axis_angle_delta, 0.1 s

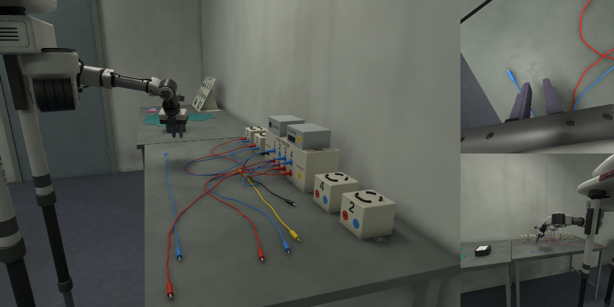R 592 397 927, 16 40 -90, 93 -36 0, 20. Base. Camera 471 -944 1239, 25 93 -29, 97 -26 -1

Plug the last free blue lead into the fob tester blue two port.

position: -3.5 3.6 -0.9; rotation: 0.00 0.00 1.00 9.0
